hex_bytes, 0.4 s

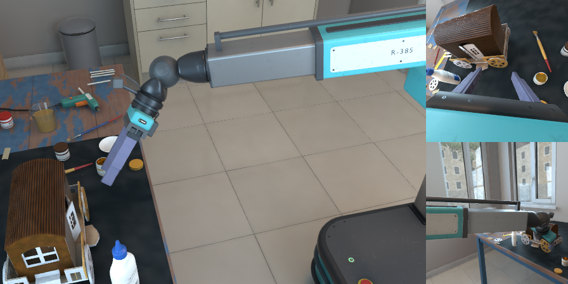R -247 704 764, -51 72 -47, -24 41 88, 87. Camera 806, 0 63 78, 100 0 0

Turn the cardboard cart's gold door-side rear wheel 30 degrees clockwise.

7FE800794800800800517
